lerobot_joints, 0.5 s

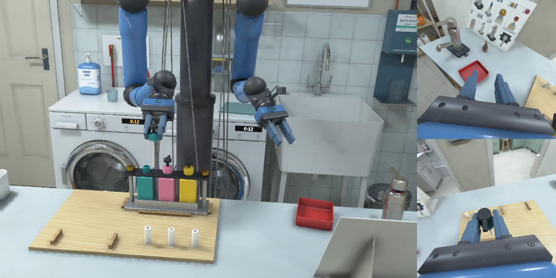R joints -32 -5 123 -30 -66 -149, 529 -57 271, 86 0 -50, 0 -100 0, 30. L joints 8 -27 136 -24 -59 -153, 412 337 232, 69 44 -57, 53 -85 0, 39. Torso joints 827. Base. Camera 1687 179 698, -93 -6 -35, -8 100 3
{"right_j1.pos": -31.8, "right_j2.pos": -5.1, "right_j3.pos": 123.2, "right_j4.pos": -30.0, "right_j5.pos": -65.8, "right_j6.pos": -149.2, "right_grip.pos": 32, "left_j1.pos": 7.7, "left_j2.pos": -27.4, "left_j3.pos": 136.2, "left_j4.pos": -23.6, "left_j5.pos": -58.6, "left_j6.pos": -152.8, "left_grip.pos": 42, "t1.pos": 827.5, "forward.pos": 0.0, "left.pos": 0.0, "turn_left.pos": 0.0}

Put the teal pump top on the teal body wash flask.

{"right_j1.pos": -30.2, "right_j2.pos": -12.6, "right_j3.pos": 129.0, "right_j4.pos": -29.4, "right_j5.pos": -63.7, "right_j6.pos": -149.4, "right_grip.pos": 0, "left_j1.pos": 7.7, "left_j2.pos": -27.3, "left_j3.pos": 136.1, "left_j4.pos": -23.6, "left_j5.pos": -58.6, "left_j6.pos": -152.8, "left_grip.pos": 42, "t1.pos": 827.5, "forward.pos": 0.1, "left.pos": 0.0, "turn_left.pos": 0.0}
